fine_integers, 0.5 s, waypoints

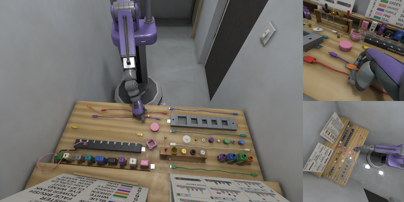R 662 81 -3, 7 40 -91, 98 -18 0, 0, tips 18 37 103, 19 65 103, 7 33 78, -8 29 71, -16 30 61. Base. Camera 1134 92 891, -55 4 -83, 9 100 -2
66222,8129,-298,-21798,-18185,-4629,0,1794,3677,10278,1865,6490,10303,674,3294,7793,-823,2941,7097,-1643,3010,6147,0,0,0

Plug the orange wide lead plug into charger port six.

66267,8145,1837,-21785,-18166,-4602,0,1870,4657,9853,1943,5457,10050,678,3215,7146,-806,2846,6388,-1669,3101,5763,-6,4,0
